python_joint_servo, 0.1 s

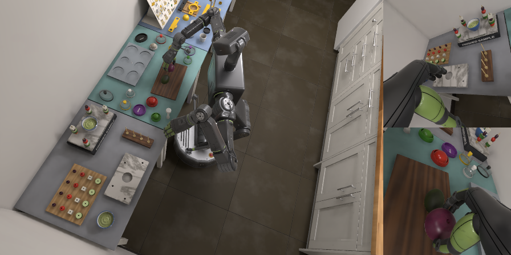R joints 20 82 -40 127 79 -43 -10, 349 -259 83, -1 1 -100, 64 77 0, 58, tips 15 8 124, 24 81 125, 6 81 125, -10 41 58, -22 41 53. L joints 107 93 -55 133 -83 105 -131, 291 368 387, 0 -1 -100, -98 -19 0, 96, tips 15 12 123, 21 -106 124, 4 -106 125, -13 -107 122, -28 -104 102. Torso joints 430. Base. Camera 354 901 1593, -10 -41 -91, -99 -2 12
right.servo_j([0.342, 1.426, -0.692, 2.218, 1.371, -0.752, -0.178])
right.gripper.move(0.058)
right.move_thumb(0.015, 0.008, 0.124)
right.move_index(0.024, 0.081, 0.125)
right.move_middle(0.006, 0.081, 0.125)
right.move_ring(-0.010, 0.041, 0.058)
right.move_little(-0.022, 0.041, 0.053)
left.servo_j([1.863, 1.626, -0.956, 2.316, -1.457, 1.828, -2.284])
left.gripper.move(0.096)
left.move_thumb(0.015, 0.012, 0.123)
left.move_index(0.021, -0.106, 0.124)
left.move_middle(0.004, -0.106, 0.125)
left.move_ring(-0.013, -0.107, 0.122)
left.move_little(-0.028, -0.104, 0.102)
torso.move(0.430)
base.move(0.000, 0.000, 0.000)

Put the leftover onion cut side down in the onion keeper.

right.servo_j([0.475, 1.191, -0.728, 2.220, 1.148, -0.963, 0.062])
right.gripper.move(0.043)
right.move_thumb(0.016, 0.020, 0.124)
right.move_index(0.023, 0.075, 0.125)
right.move_middle(0.006, 0.075, 0.124)
right.move_ring(-0.011, 0.042, 0.056)
right.move_little(-0.022, 0.042, 0.051)
left.servo_j([1.861, 1.629, -0.958, 2.318, -1.458, 1.824, -2.285])
torso.move(0.431)
